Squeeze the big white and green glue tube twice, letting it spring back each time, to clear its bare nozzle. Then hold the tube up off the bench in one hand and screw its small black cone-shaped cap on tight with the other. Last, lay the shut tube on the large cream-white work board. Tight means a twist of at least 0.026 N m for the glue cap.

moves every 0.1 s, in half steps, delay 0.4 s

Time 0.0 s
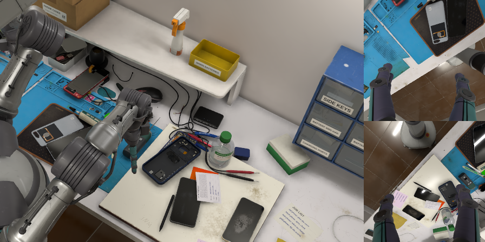C547 R501750446500600500468500595083t500450596i508549597m492549597e479698396 L418763525500600500532500405083t500550596i508451597m492451597e446696483

hold
R492504503503504508500t500504500i500496500m500496500 L503502500500502500500t500496500i500504500m500504500
R479510507507512521500t500507500i500493500m500493500 L510506501500504500500t500493500i500507500m500507500
R463516512510520535500t500510500i500490500m500490500 L516510504500508500500t500490500i500510500m500510500
R449522518513528549500t500511500i500490500m500490500 L518514504500510500500t500489500i500511500m500511500
R445522522516534558500t500509500i500489500m500489500 L524518504500512500500t500491500i500511500m500511500
R449516523516538558500t500507500i500490500m500490500 L530522504500516500500t500493500i500504500m500504500
R459508525513542558500t500505500i500496500m500496500 L533524507500518500500t500494500i500504500m500504500
R466502526511544558500t500505500i500496500m500496500 L534526508500518500500t500499500i500501500m500501500
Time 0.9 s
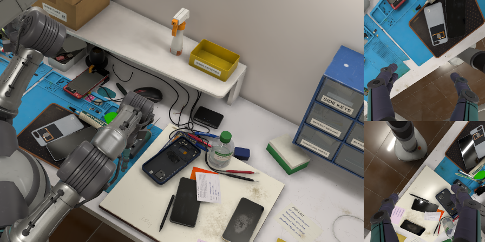C547 R493753449475596509484487598068t500460596i508539597m492539597e483701394 L421765526500600500526500404068t500540596i508461597m492461597e447696483

R473500527508544555500t500507500i500491499m500491499 L537526508500518500500t500492500i500512499m500512499
R482498527505546555500t500496500i500499500m500499500 L538526507500518500500t500504500i500501500m500501500
R492496526501548554500t500498500i500500499m500500499 L537526508500520500500t500501500i500501500m500501500
R500496525499548552500t500500499i500503500m500503500 L537526508501520499500t500498500i500502500m500502500
R507500524498548551500 L537526508501518499500t500498500i500499500m500499500
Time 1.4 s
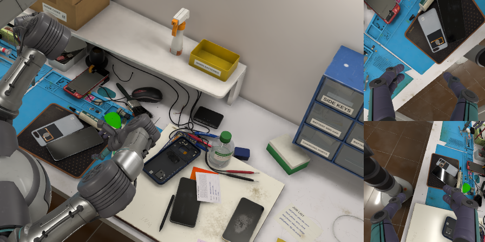C547 R481755457438569538534480592049t500469597i508529597m492529597e493709389 L431772528500600500510500401052t500532597i508469597m492469597e449699485

R516504521495548551500 L537526508500518500500
R521506518492550551500t500501500 L537526508500520500500t500500499e518522507
R527512515489550551500 L537526508500520500500
R531518511488550550500 L535528507500518500500
R535522507485548550500 L535528507500518500500
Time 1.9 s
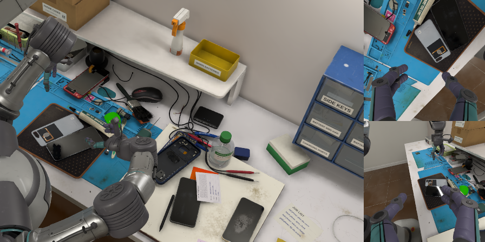C547 R482755464436536568575510565048t500470596i508529597m492529597e500718384 L441780530500600500492500400049t500531597i508471597m492471597e453703487

R537528502484548551500 L537526508500520500500
R538536498482548550500 L537526508500520500500
R538542492481548548500 L537526508500518500500
R538546487479548550500 L537526508500518500500
R534552480478546548500 L535526507499518499500
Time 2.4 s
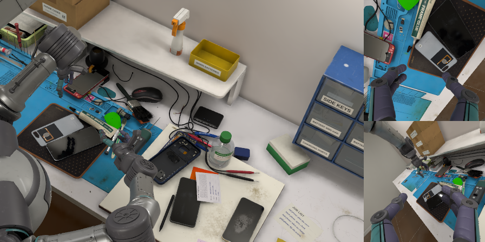C547 R491760467461521590580556522048t500470596i508529597m492529597e506729377 L451787532500600500473500404050t500531596i508470597m492470597e457710489

R529556476477544550500 L533524507500518497500
R525560471477544550500 L528520505501516499500
R522564466475544548500 L526516505500512500500
R517556469476538541500 L521514504500510500500
R511542474483530531500 L516512504500508500500
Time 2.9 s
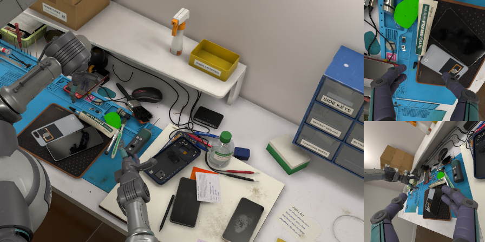C547 R502774463492529595544587477048t500470596i508529597m492529597e507752367 L461795534500600500457500410050t500531596i508470597m492470597e460717491

R507526484490518519500 L510508501500506500500
R501510493496506507500 L503502500
R499502499499502501500
R499500501
Lt500499500
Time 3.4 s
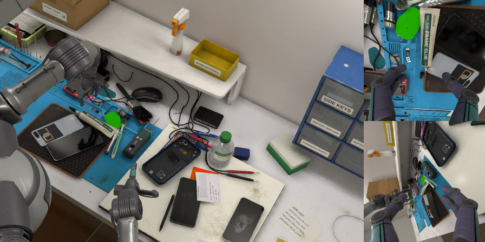C547 R506787456508545589502589454048t500470596i508529597m492529597e502766362 L467798535500600500449500414050t500531596i508470597m492470597e461721492

L499510499t500496501i500504500m500504500
L496528499500498500500t500495501i500505500m500505500
L494544497500496500500t500499500i500501500m500501500
L493556493500494500500t500487498i500510499m500510499
L494552494t500499500i500502500m500502500e504536507
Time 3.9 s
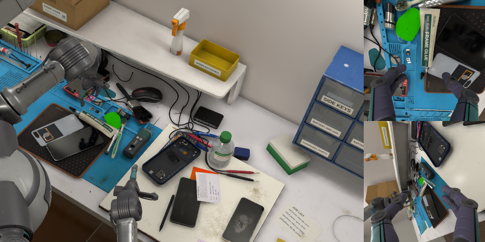C547 R506787456509546588501589454048t500470596i508529597m492529597e501766362 L467799535500600500449500414048t500530596i508470597m492470597e461722492

L496538499500498500500t500487497i500510498m500510498
L499526499t500505500i500498500m500498500
L499520499i500497500m500497500
L500518500t500507501
L500518500
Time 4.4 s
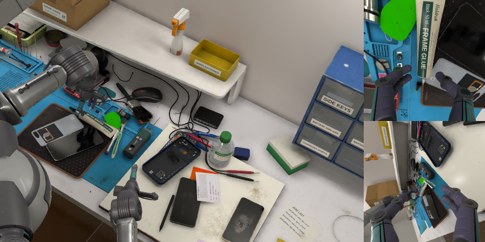C547 R506787456509546588501589454048t500470596i508529597m492529597e501767362 L465812534500600500452500413033t500522596i508478597m492478597e462730495

L500514500
hold
hold
hold
R499500499 L499500499t500496500i500504500m500504500
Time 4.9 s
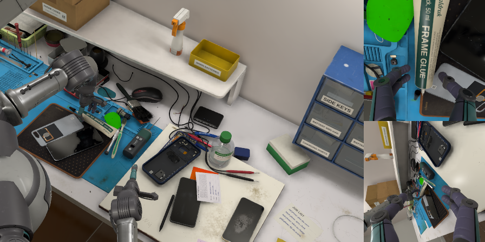C547 R506787456509546588501589454048t500470596i508529597m492529597e502766362 L465817534500600500452500412039t500526596i508475597m492475597e461734496

R497500500503500500500 L499502499501500499500t500495500i500505500m500505500
R497502500504502499500 L499504499t500495500
R496502499504502499500 Lt500495500i500505500m500505500
R496502499504502499500 Lt500495500i500505500m500505500
R496504499504504499500 L500500500t500495500i500505500m500505500
R494504497504504499500 Lt500501500i500499500m500502500
R494504497504504499500 Lt500492498i500506499m500505499
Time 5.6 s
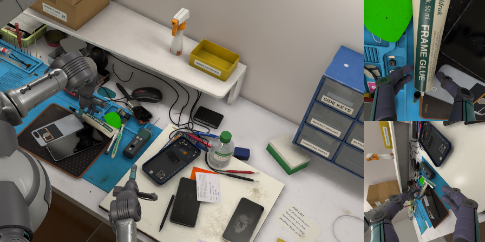C547 R506788456510544589502589455048t500470596i508529597m492529597e501768362 L465818534501600500452500412031t500521596i508479597m492479597e461734496

R494504497506504497500 Lt500484494i500512497m500511497
R493504499508504497500 Lt500478490i500517494m500516494
R493504499508504497500 Lt500480491
R493504499508504497500 L500496500t500480491i500517494m500517494
R492506500508504497500 L500480500
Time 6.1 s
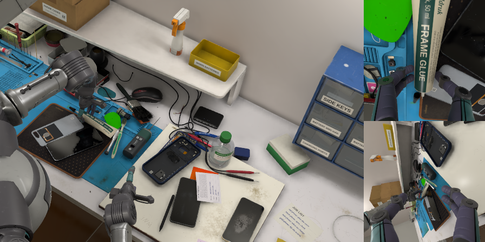C547 R504789455513540591502591459048t500470596i508529597m492529597e498773361 L465818534501600500452501412026t500519596i508481597m492482597e461734496

R492508500508504497500 L500462497
R493508502508506497500 L507444484497500500500
R493508504506506497500 L517436469494500497500
R494508509504504499500 L529454444490500493500
R499506513504502499500 L539476426484500490500e514466466
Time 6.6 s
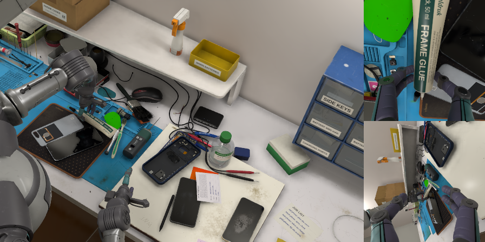C547 R502790455518532593503594467048t500470596i508529597m492529597e493780359 L465815534501600500452501412023t500517595i508482596m492483597e461731495

R502504513 L544486420481500490500
R503504511 L546490419483500492500
R502502510 L544490417483500492500
R502502510 L544488417483500489500
R500502508 L543488419483500489500
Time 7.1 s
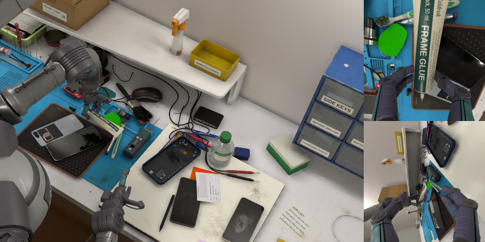C547 R501792457522527594503596471048t500470596i508529597m492529597e489784362 L473804520506599491452495413023t500517595i508482596m492483597e464719487

R502502507 L543490419481500490500e508488472
R502502507 L543490422483502492500
R500500506 L542490426484502490500
R501500504 L532490439487500493500
R501500504 L522492457491500494500
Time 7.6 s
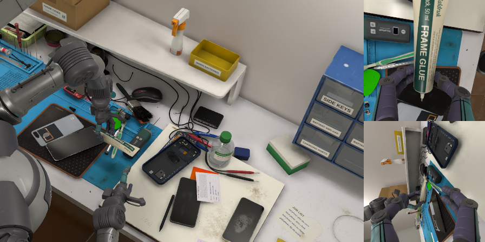C547 R502793460522527594503596471048t500470596i508529597m492529597e489784365 L485801497515596475451485414023t500517595i508482596m492483597e466713479

L512496479
L503500494499500499500
hold
R500500500
Rt500501500i500498500m500498500 L500498500
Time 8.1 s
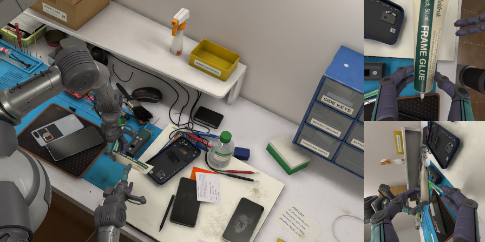C547 R502794461522527594503596471048t500470596i508529597m492529597e489784366 L494799481521591464449479417023t500517595i508482596m492483597e467712475

R502504507t500505500i500495500m500495500
R502506516
R505510524t500505500i500495500m500495500
R507512530t500505500i500495500m500495500
R507512532t500505500i500495500m500495500
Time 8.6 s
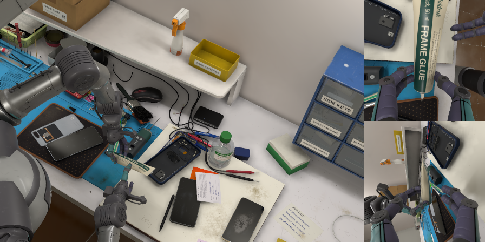C547 R503794462522527594503596471045t500471596i508528597m492528597e489784367 L494799480521591464449479417023t500517595i508482596m492483597e467712475

R507510532t500505500i500495500m500495500
R506508525t500505500i500495500m500495500
R504504518t500505500i500495500m500495500
R502502510t500505500i500495500m500495500
Rt500505500i500495500m500495500
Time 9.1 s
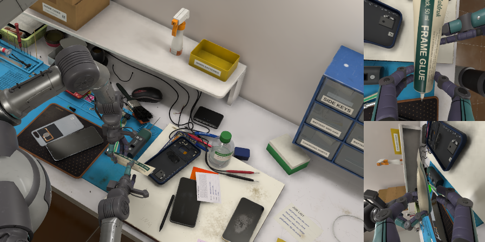C547 R504797470522527594503596471031t500479596i508521597m492521597e489784375 L494799480521591464449479417023t500517595i508482596m492483597e467712475

Rt500505500i500495500m500495500
Rt500505500i500495500m500495500
Ri500495500m500495500
Rt500500499i500495500m500499500
Rt500513494i500491496m500490496
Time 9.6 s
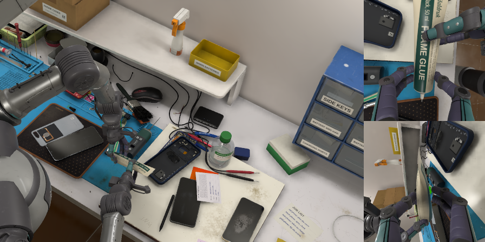C547 R505798473522527594503596471017t500485596i508514597m492514597e489783377 L494799480521591464449479417023t500517595i508482596m492483596e467712475

Rt500525485i500483491m500482491
Rt500531477i500477486m500476486
R500498500t500527480m500477487
Rt500524482m500478487 Lt500480492i500512496
Rt500523483i500480488
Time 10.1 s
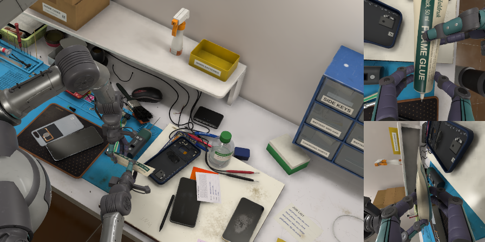C547 R505798473522528594503596471009t500490595i508509596m492510596e489783377 L494799480521591464449479417023t500517595i508484596m492483597e467712475

Rt500518488i500484492m500482491
Rt500507497i500494498m500494498
Rt500499500i500501500m500501500
hold
Rt500501499 Li500513495m500518493
Ri500499499m500499499
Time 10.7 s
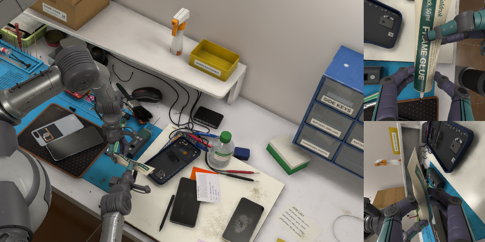C547 R505798473522528594503596471005t500493594i508507595m492509596e489783378 L494799480521591464448479417022t500517596i508485596m492482597e467712475

Rt500501498i500501499m500501499
Rt500497499i500505500m500505500
Rt500494500i500507500m500506500
Rt500493501i500507501m500505501
Rt500496502i500503501m500502501
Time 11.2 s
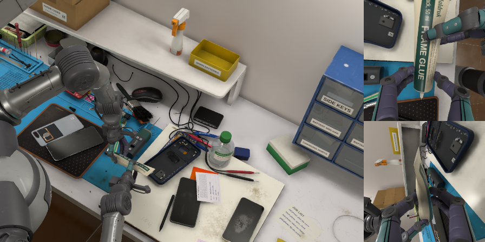C547 R505798473522527594503596471014t500488595i508512596m492513596e489783377 L494799480521591464449479417022t500517596i508484596m492482597e467712475

Rt500498501
hold
hold
Rt500502500i500498500m500498500
Rt500505500i500495500m500495500
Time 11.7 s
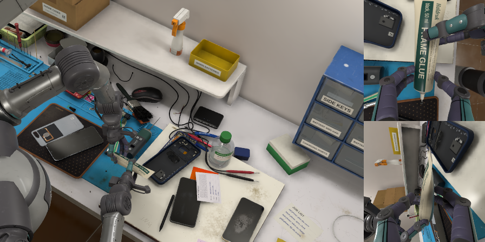C547 R505798473522527594503596471026t500481596i508518597m492518597e489783377 L494799480521591464449479417023t500517596i508483596m492483596e467712475

Ri500495500m500495500
Rt500505500i500495500m500495500
Rt500505500i500495500m500494500
Rt500505500i500495500m500499500
Rt500501500i500494500
Rt500512495i500491496m500489496
Rt500522486i500482490m500479490
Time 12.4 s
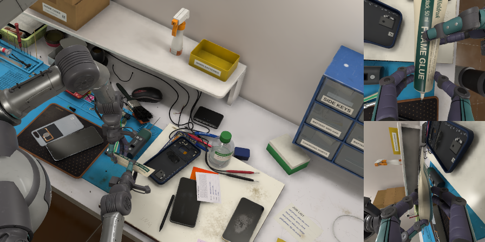C547 R505798473522527594503596471015t500487596i508513597m492514597e489783377 L494799480521591464449479417023t500517596i508483596m492483597e467712475

Rt500529477i500476485m500474485
Rt500526479i500478487m500477487
Rt500524481m500477487
Rt500523482
Rt500523483
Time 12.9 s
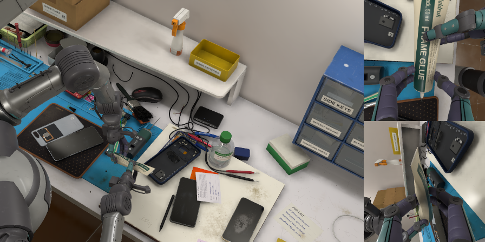C547 R505798473522528594503596471004t500493594i508507595m492509596e489783377 L494799480521591464449479417022t500517596i508484596m492483597e467712475

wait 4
R499498499
hold
Li500512496
hold
hold
Rt500513493i500489496m500488495
Rt500501500i500499500m500499500
Rt500499500i500501500m500501500
hold
Rt500502498i500499499m500499499
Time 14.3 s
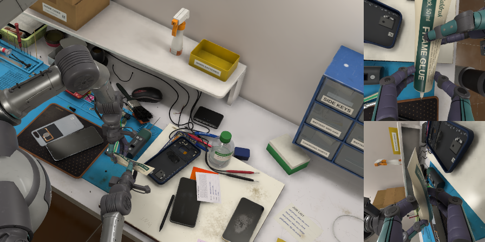C547 R505798473522528594503596471004t500493594i508507595m492509596e489783377 L494799480521591464448479417022t500517596i508485596m492483597e467712475

Rt500502499m500499499
Rt500499499i500502499m500503499
Rt500495500i500505500m500505500
Rt500493500i500507500m500506500
Rt500494501i500506500m500504500 Lt500483493i500511497m500516494
Rt500497501m500502500 Lt500486495i500509498m500513495
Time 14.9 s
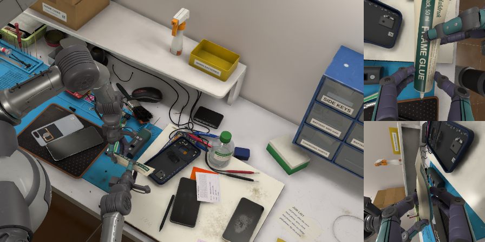C547 R505798473522527594503596471013t500488595i508512596m492513596e489783377 L494799480521591464449479417022t500517596i508484596m492483597e467712475

Ri500500501
R506500494500502503500
R517500486502504510500
R525500480500504514500i500499500
R527502478502504516500
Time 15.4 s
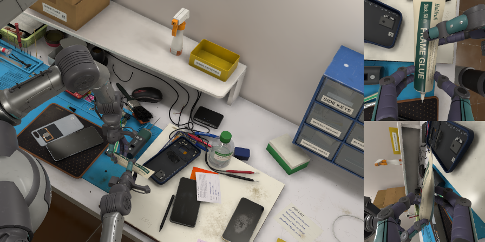C547 R505798473522527594503596471027t500481596i508519596m492519596e489783377 L494799480521591464449479417023t500517596i508483596m492483596e467712475

R521500484502504513500
R508500491
hold
hold
hold
